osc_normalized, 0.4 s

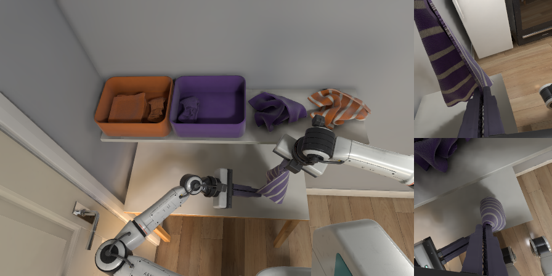R 438 54 1124, 24 11 -96, -47 -85 -22, 3. L 410 127 950, 10 -84 -53, -98 1 -20, 3. Base. Camera 61 202 1923, 51 11 -86, 6 -99 -8

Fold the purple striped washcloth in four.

[-0.022, -0.072, -0.019, -0.105, -0.032, 0.378, 0.93, -0.009, 0.071, 0.064, 0.137, -0.009, 0.041, 0.92, 0.000, 0.000, 0.000]
